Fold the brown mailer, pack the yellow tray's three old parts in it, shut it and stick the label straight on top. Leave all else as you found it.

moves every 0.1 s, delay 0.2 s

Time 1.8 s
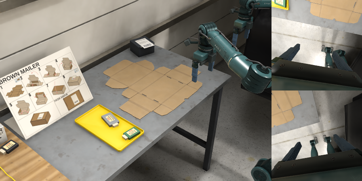C536 R637720660500600500570500572110e707677685 L573714570500600500569500572110e607674505

R500485500e500484501 L500485500e500483499
R500492500e500488501 L500491500e500487499
hold
R500500500
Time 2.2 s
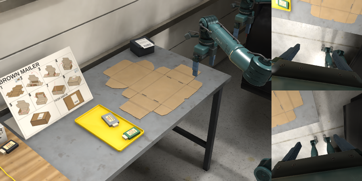C536 R637714660500600500570500572110e707670685 L573708570500600500570500572110e607667505

hold
hold
hold
B501501500
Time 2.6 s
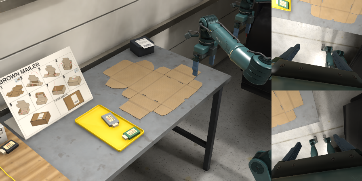C536 R637714660500600500570500572110e707670685 L573708570500600500569500572110e607667505

B504504500
B508508501
B513513502
B517517502
B521521502
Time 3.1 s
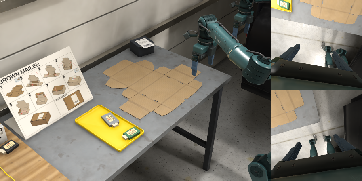C536 R633714659500600500569500572110e702670685 L570708570500600500569500572110e603667504

B525524503
B528527503
B531530504
B533533504
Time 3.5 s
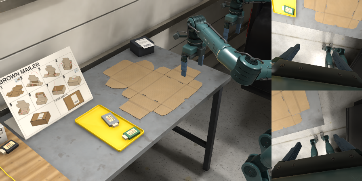C536 R619714659500600500569500572110e687670685 L556708569500600500569500573110e589667504

B535535504
B537537504
B538538504
B539539505
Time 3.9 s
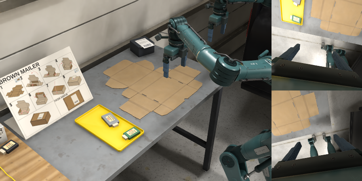C536 R598714657500600500568500573110e665670684 L536708567500600500568500573110e568667502

B539538505
B539538505
B538537504
B536536504
